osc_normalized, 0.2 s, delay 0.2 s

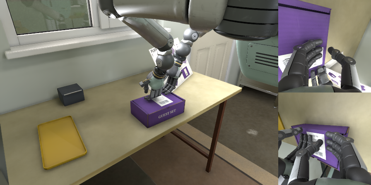R 534 -13 97, 8 48 -87, -1 -88 -48, 7, tips 0 -14 145, 23 12 147, 0 11 146, -23 10 146. L 549 74 98, 49 -1 -87, 87 -5 49, 14, tips 0 18 145, 23 -14 146, 0 -14 146, -23 -13 146. Base. Camera -101 609 544, 72 -52 -46, -60 -80 -2

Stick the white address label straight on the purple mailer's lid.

[-0.002, 0.006, -0.002, 0.000, 0.000, 0.000, 0.82, 0.000, 0.000, 0.000, 0.000, 0.000, 0.000, 0.000, 0.007, 0.003, 0.000, 0.008, 0.004, -0.117, 0.008, 0.002, -0.005, -0.001, -0.001, 0.65, 0.000, 0.000, 0.000, 0.000, 0.000, 0.000, 0.000, -0.007, 0.002, 0.000, -0.007, 0.008, 0.000, 0.000, 0.000]
